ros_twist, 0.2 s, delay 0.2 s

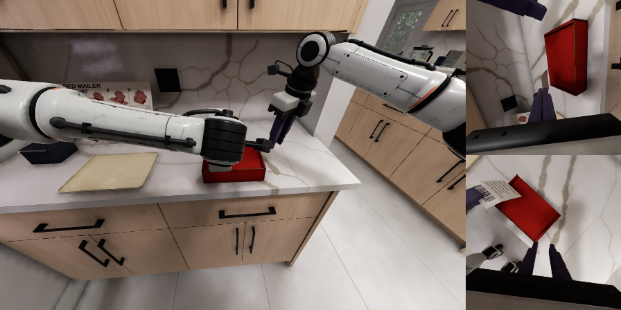R 576 -182 1087, 17 12 -98, 54 -84 -1, 30. L 567 10 1108, 85 8 -52, -52 1 -85, 0. Base. Head -5 37. Camera 156 -7 1360, 79 -7 -60, -8 -100 0

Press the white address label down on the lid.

right_twist: {linear: {x: 0.164, y: 0.100, z: -0.016}, angular: {x: 0.14, y: -0.18, z: 0.05}}
right_gripper: {position: 0.030}
left_twist: {linear: {x: 0.048, y: -0.107, z: -0.113}, angular: {x: 0.00, y: -0.12, z: -0.05}}
left_gripper: {position: 0.000}
cmd_vel: {linear: {x: 0.000, y: 0.000}, angular: {z: 0.00}}
head: {pan: 0.00, tilt: 0.00}
